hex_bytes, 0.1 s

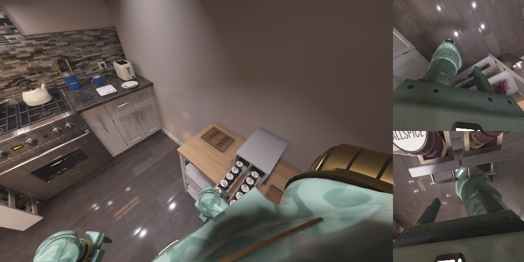R 50 701 150, 1 100 -1, 76 -1 -65, 90. L -335 643 17, 0 100 1, 6 -1 100, 71. Base. Head -31 45. Camera 1661, 0 70 71, 100 0 0

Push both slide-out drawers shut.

81982D8CE80E7F081E2DE8008008008008008005AE800800800800800
